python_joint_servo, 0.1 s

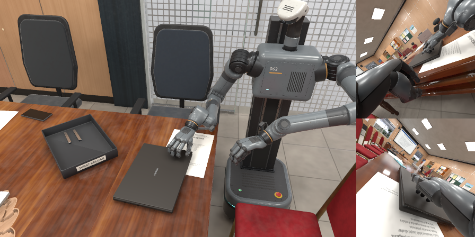R joints -24 21 8 126 -6 -44 34, 473 -453 11, 43 -18 -88, 81 -36 47, 0, tips 67 95 79, 27 81 104, 6 86 111, -16 79 105. L joints 81 32 -84 96 -143 24 -126, 487 -207 48, 22 -37 -91, -44 79 -42, 16, tips 17 -31 123, 25 -62 124, 6 -63 125, -14 -64 121. Torso joints 545. Camera 1390 -297 874, -81 -15 -57, -17 98 0
right.servo_j([-0.426, 0.368, 0.142, 2.191, -0.106, -0.766, 0.592])
right.gripper.move(0.000)
right.move_thumb(0.067, 0.095, 0.079)
right.move_index(0.027, 0.081, 0.104)
right.move_middle(0.006, 0.086, 0.111)
right.move_ring(-0.016, 0.079, 0.105)
left.servo_j([1.418, 0.559, -1.467, 1.681, -2.488, 0.425, -2.203])
left.gripper.move(0.016)
left.move_thumb(0.017, -0.031, 0.123)
left.move_index(0.025, -0.062, 0.124)
left.move_middle(0.006, -0.063, 0.125)
left.move_ring(-0.014, -0.064, 0.121)
torso.move(0.545)

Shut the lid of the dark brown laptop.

right.servo_j([-0.421, 0.381, 0.146, 2.188, -0.082, -0.781, 0.590])
right.move_middle(0.006, 0.083, 0.113)
right.move_ring(-0.015, 0.079, 0.106)
left.servo_j([1.420, 0.559, -1.468, 1.680, -2.485, 0.425, -2.203])
left.move_index(0.025, -0.063, 0.124)
